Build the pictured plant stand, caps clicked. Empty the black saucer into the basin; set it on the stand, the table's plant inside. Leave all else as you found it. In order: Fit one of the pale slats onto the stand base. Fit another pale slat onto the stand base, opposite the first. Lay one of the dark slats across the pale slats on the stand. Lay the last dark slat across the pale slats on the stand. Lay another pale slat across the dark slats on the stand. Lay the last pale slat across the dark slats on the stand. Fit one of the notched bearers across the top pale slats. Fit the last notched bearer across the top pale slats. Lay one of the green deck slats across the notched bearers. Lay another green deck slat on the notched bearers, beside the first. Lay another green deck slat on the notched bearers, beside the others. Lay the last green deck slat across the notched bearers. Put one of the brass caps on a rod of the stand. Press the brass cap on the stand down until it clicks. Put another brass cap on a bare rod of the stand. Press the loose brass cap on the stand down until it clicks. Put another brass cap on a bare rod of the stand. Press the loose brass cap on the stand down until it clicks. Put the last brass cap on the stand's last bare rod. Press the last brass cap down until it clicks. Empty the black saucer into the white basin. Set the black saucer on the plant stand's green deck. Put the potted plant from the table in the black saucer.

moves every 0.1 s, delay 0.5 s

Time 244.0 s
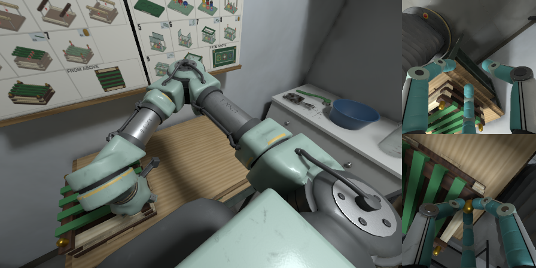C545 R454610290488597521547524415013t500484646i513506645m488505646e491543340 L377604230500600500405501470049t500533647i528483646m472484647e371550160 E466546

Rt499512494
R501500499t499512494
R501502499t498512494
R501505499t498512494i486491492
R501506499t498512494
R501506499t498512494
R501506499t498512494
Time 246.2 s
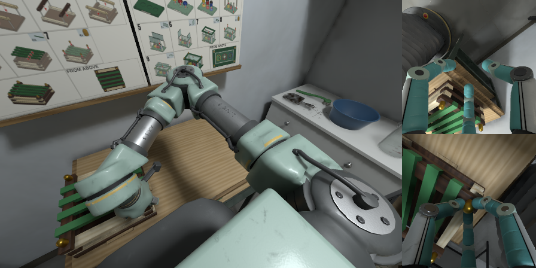C545 R454616289488597521547524415013t500484646i514506645m488505646e490547339 L377604230500600500405500470049t500533647i528483646m472484647e371550160 E466546

Rt500497500
hold
Rm498502500
Ri500501500
Ri500501500
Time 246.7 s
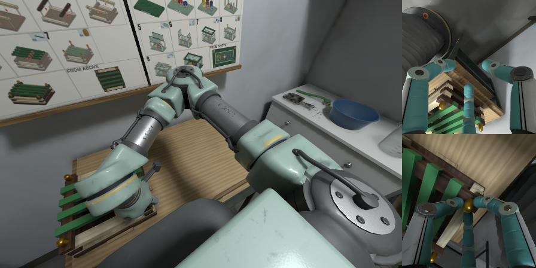C545 R454616289488597521547524415021t500480646i517507646m485507646e490547340 L377604230500600500405500470049t500533647i528483646m472484647e371550160 E466546

R502497500i500501500
R502495500i500501500
R501493500499500499500
R501489501495500497500i500500501
R501487502489500494500
R501488503484500491500
R501492504483500491500
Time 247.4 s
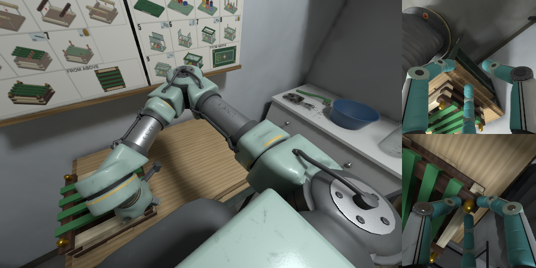C545 R454615289488597521547524415030t500477646i520511646m479511646e490547340 L377604230500600500405500470049t500533647i528483646m472484647e371550160 E466546

R501495503487500493500
hold
hold
hold
hold
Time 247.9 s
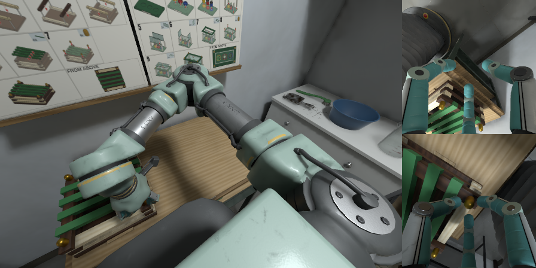C545 R454612290494599511548513413031t500477646i520512647m479511646e494547343 L377604230500600500405501470049t500533647i528483646m472484647e371550160 E466546

hold
R502498500t500504500i495497499m504498500
R502496501i495497499
R502495500t500504500i495497500m504498500
R502495500t500504500i496498500m504498500
